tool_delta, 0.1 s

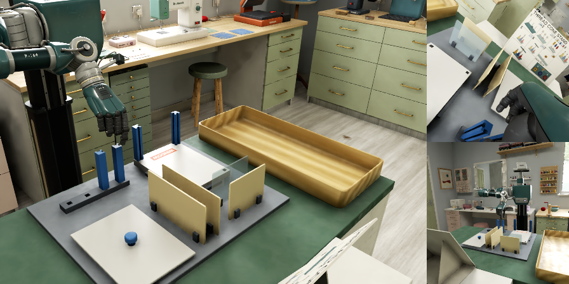R -241 482 915, 1 100 0, 72 0 -70, 30, tips 15 16 124, 15 78 125, 6 44 74, -10 40 66, -21 39 59. Base. Camera 650, 1 47 88, 100 -3 0

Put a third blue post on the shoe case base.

R500500506500500500498t500503500i500498500m500500500r500500500l500500499 B500500500
